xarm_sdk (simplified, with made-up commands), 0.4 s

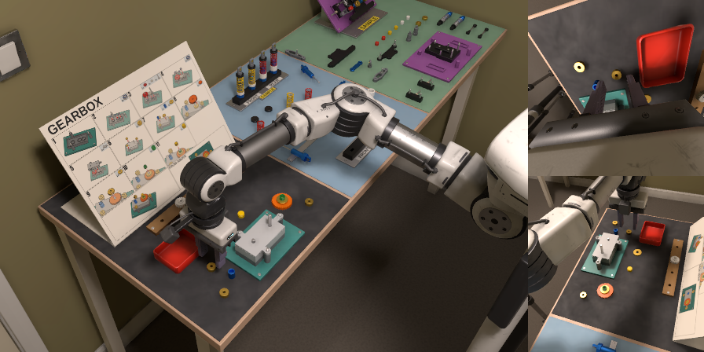R 587 466 47, 0 0 -100, 98 21 0, 38. Camera -7 815 952, 55 -45 -70, -64 -77 0
arm.set_servo_cartesian([586.6, 465.6, 47.4, 179.9, -0.1, 102.3])
arm.set_gripper_position(292)

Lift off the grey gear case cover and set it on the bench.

arm.set_servo_cartesian([572.9, 391.2, 84.9, 179.9, 0.0, 102.8])
arm.set_gripper_position(545)
